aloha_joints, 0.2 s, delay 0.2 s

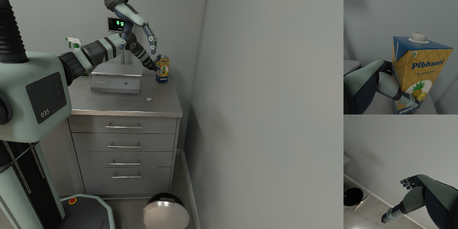R joints 168 -11 67 73 73 -48 -8, 399 78 1288, 0 0 -100, 100 0 0, 81, tips 13 -10 103, 18 89 104, 3 90 105, -11 90 102. L joints 122 41 -53 70 2 11 100, 377 834 1000, 68 45 -58, 56 -83 1, 77, tips 12 10 103, 17 -80 105, 3 -79 105, -10 -77 102. Torso joints 724. Camera 545 -480 1395, -3 86 -50, 99 9 9
[2.138, 0.708, -0.920, 1.230, 0.030, 0.186, 1.743, 0.96, 0.012, 0.010, 0.103, 0.017, -0.080, 0.105, 0.003, -0.079, 0.105, -0.010, -0.077, 0.102, 2.937, -0.185, 1.172, 1.273, 1.276, -0.830, -0.133, 1.00, 0.013, -0.010, 0.103, 0.018, 0.089, 0.104, 0.003, 0.090, 0.105, -0.011, 0.090, 0.102, 0.724]

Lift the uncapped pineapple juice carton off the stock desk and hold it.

[2.252, 0.655, -1.003, 1.268, 0.000, 0.132, 1.705, 0.67, 0.013, -0.021, 0.107, 0.017, -0.064, 0.106, 0.003, -0.070, 0.105, -0.011, -0.072, 0.102, 2.938, -0.176, 1.176, 1.284, 1.277, -0.826, -0.130, 1.00, 0.013, -0.010, 0.103, 0.018, 0.089, 0.104, 0.003, 0.090, 0.105, -0.011, 0.090, 0.102, 0.724]
